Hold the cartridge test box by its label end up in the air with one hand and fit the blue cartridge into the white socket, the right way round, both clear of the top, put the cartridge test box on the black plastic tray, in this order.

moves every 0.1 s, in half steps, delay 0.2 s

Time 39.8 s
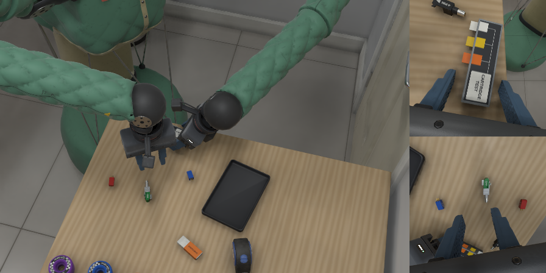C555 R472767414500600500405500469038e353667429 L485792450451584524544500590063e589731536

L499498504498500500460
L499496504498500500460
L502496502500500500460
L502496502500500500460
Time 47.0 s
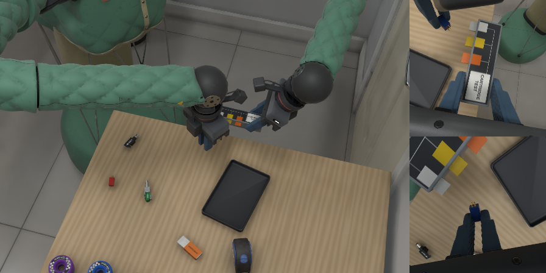C555 R503772431500600500568500427011e380687414 L530766444448584515528500596035e599720556

R516482517500446500500e525516494
R512486514500462500500
R508490513500474500500
R505494509
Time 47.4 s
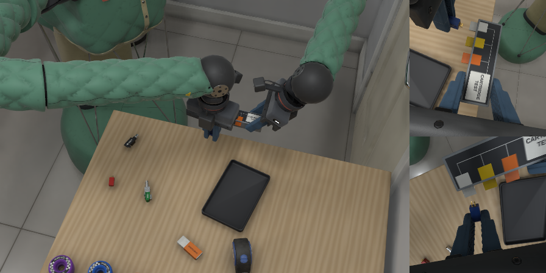C555 R506768435500600500593500463011e384689413 L530766444448584515528500596035e599721556

R501498504500496500500
hold
hold
R501496506
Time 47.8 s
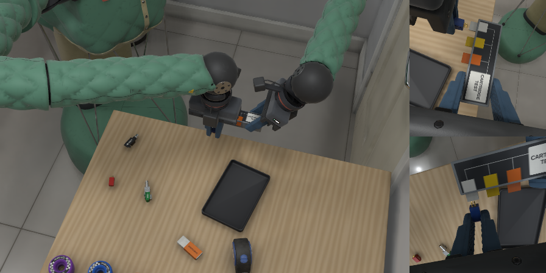C555 R507768436500600500596500471011e385689413 L530766444448584515528500596035e599720556

R505496509498498498500
R506496511
R504496513
R504496513
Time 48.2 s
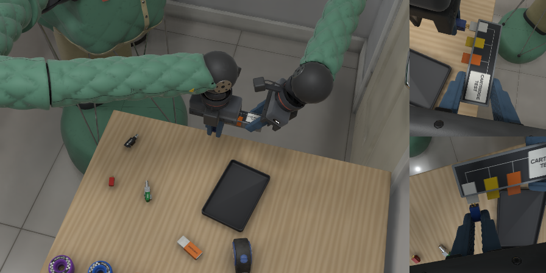C555 R508768437501600499596499472011e385689413 L530766444448584515528500596035e599720556

R502496510
R502496510
hold
R501498506
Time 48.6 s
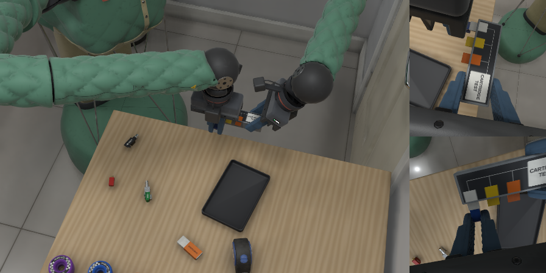C555 R509767439501600499596499472011e387688414 L530766444448584515528500596035e599721556

hold
hold
hold
R501496508502500500500 L498496502500496500500
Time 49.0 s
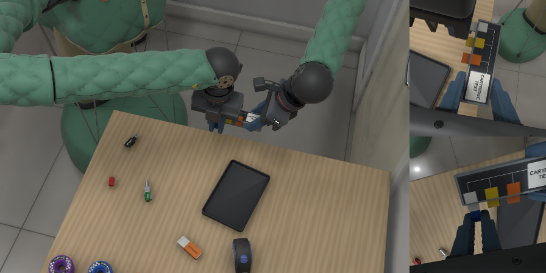C555 R509768439501600499596499472011e387688414 L530766445448584516529500596035e599721556

R502496510504500499500 L498496500
R502496512 L498496498498494500500
R502498512 L497496495498492502500
L495496493498490502500
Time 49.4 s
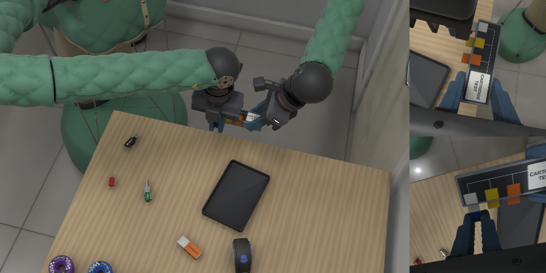C555 R509767440501600500596499472011e387688414 L530766445448584516529499596035e599720556

R502496510 L495496493498488500500
R503496509502500498500 L495496493
R503496509501500496500
R503496509502500498500
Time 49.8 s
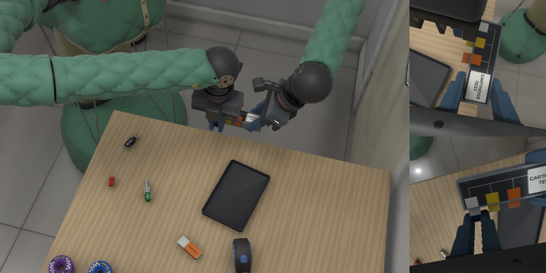C555 R509768440501600500596499472011e387688414 L530766444449584515527499596036e599720556

hold
R503496509504500503500 L497498495498492502500
hold
R501496506502500502500 L496498497498494502500
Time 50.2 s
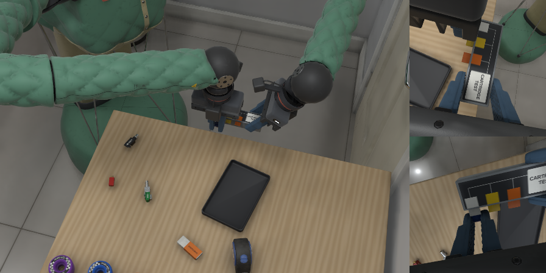C555 R509767440501600501596499472011e387688414 L530766444448584515527499596036e599720556

R499496504500500500500 L498496500498496502500
R500496502 L500496502498500500500
R500498500498500498500 L499496504498502500500
hold
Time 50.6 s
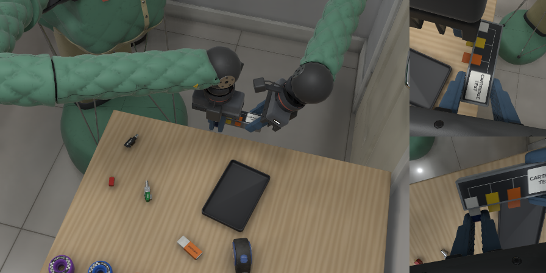C555 R509767440500600501596500472011e388688414 L530766444448584515527500596036e599721556

hold
hold
R500496500500500500515
hold
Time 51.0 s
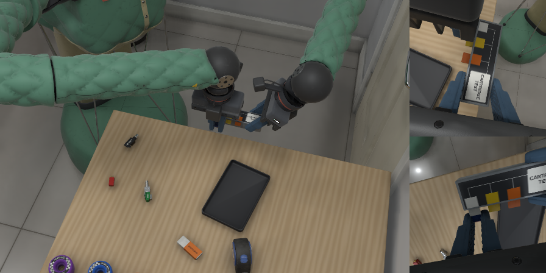C555 R509767440501600500596499472011e387688414 L530766444448584514527500596035e599721556

hold
hold
hold
hold
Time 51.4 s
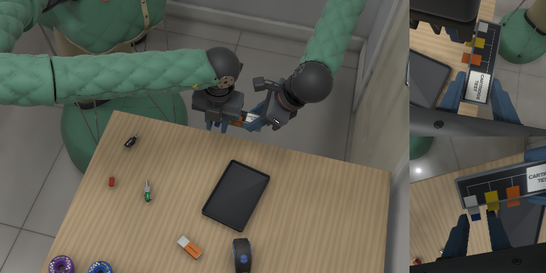C555 R509767440501600501596499472026e387688414 L530766444448584515528500596035e599721556

R498498502
R496496497
R489492492500500500503
R475486490e481514493
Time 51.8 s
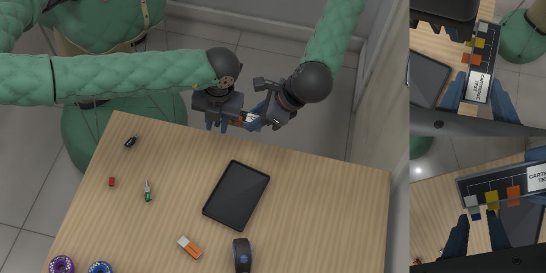C555 R509767439501600500596499472026e387688414 L530766444448584515528500596035e599721556

R455476491500500500508e461490504
R432466492e443470515 L498498502500498500500
R417458497498500500509 L497500495500494500500
R413458501 L496502487500486500500
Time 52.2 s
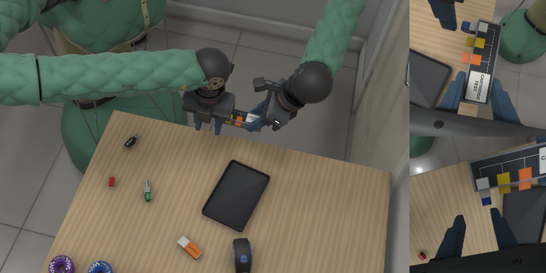C555 R502764437501600501596499472037e381687414 L530766444448584515527500596035e599721556

R425464503500500500504 L494508475500474500500
R441470501 L492514462500464500500e494502487
R463480502 L489516454500456502500
R483490503 L488516450498452502500
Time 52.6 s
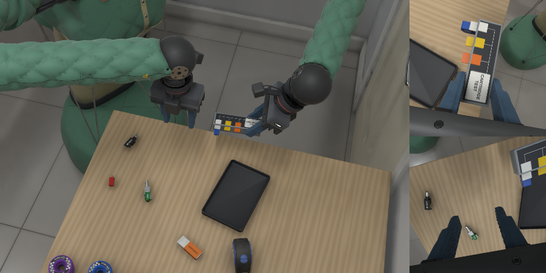C555 R486757437502600500596498472050e363683418 L529768440447584508514500599035e599721556

L488518448498450502500
L490518450498450500500
L490520450498450500500e489488482
R500496502 L489520452498450500500
